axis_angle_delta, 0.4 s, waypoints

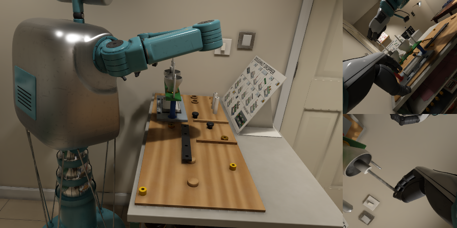R 502 -67 315, 96 -26 -10, 26 97 -1, 3, tips 15 37 124, 20 55 125, 4 55 125. L 388 103 142, 20 -37 -91, -44 79 -42, 54, tips 15 -12 125, 21 -81 126, 4 -82 125. Base. Camera -442 -932 532, 68 61 -41, 69 -72 7

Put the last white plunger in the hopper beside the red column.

right position: 0.0 0.0 -2.4; gripper: 0.1; thumb: 0.0 1.1 -0.3; index: 0.0 -0.7 -0.2; middle: 0.0 -0.3 -0.2
left position: 0.0 0.0 0.0; gripper: 5.4; thumb: 0.0 0.0 0.0; index: 0.0 0.0 0.0; middle: 0.0 0.0 0.0
base: 0.0 0.0 0.0
